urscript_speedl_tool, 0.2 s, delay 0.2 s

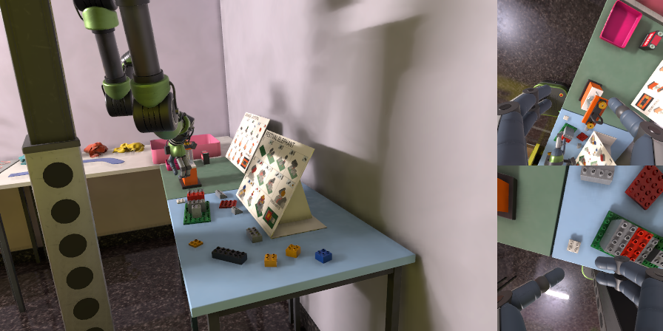R -296 377 1300, -1 100 5, 62 4 -79, 40, tips 0 -29 129, 12 27 131, -12 28 131. L -453 129 1641, 0 100 0, 82 0 57, 84, tips 0 51 146, 12 -50 147, -12 -50 147. Base. Camera 492, -2 26 97, 100 6 0

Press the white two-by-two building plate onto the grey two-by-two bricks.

speedl(in_tool([-0.010, -0.021, 0.097, -0.06, -0.01, 0.51]), a=5) # right
rq_move(175) # right
set_thumb([0.000, 0.000, 0.000]) # right
set_index([0.000, 0.000, 0.000]) # right
set_middle([0.000, 0.000, 0.000]) # right
speedl(in_tool([0.000, 0.000, 0.000, 0.00, 0.00, 0.00]), a=5) # left
rq_move(84) # left
set_thumb([0.000, 0.000, 0.000]) # left
set_index([0.000, 0.000, 0.000]) # left
set_middle([0.000, 0.000, 0.000]) # left
set_base([0.000, 0.000, 0.00])
